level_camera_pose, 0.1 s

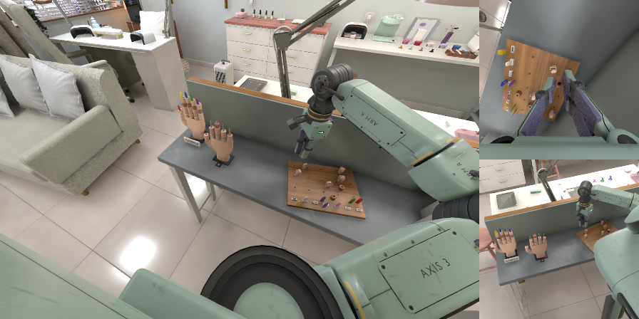R 224 435 418, 0 100 0, -12 0 99, 15. Base. Camera 565, 0 75 66, 100 0 0
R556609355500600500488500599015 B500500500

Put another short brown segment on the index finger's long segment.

R540603359500600500496500600005
